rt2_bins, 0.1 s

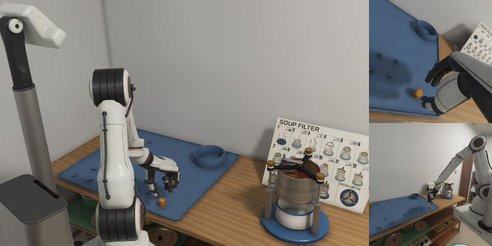R 454 282 86, 1 -1 -100, 100 -7 1, 39, tips 22 36 177, 33 97 178, 9 97 178, -14 57 93, -30 55 85. Base. Camera -442 -795 1036, 63 65 -42, 71 -71 -4

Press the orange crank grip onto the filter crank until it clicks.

0 128 130 122 128 129 129 181 128 128 128 128 128 128 128 128 128 128 128 128 128 128 128 128 128 128
